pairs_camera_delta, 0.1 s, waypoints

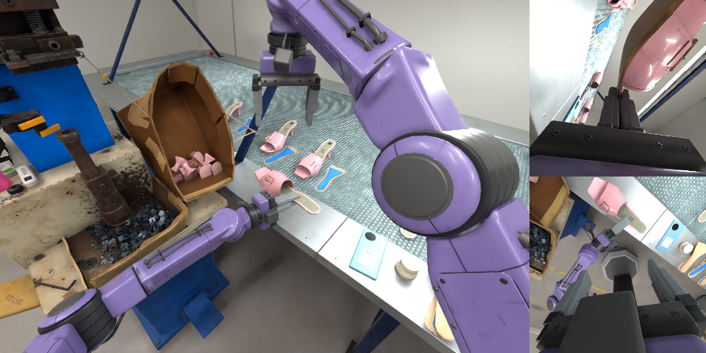R 39 -122 487, 0 76 64, 100 -2 3, 94. L 82 68 708, 86 -29 42, -8 -89 -45, 7. Camera 616, 0 -76 -64

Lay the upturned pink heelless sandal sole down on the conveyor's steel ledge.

R: position x=-1 y=+0 z=-1 | L: position x=+18 y=+23 z=+17 rotation rx=-4.0 ry=+2.2 rz=-6.6 grip=-6
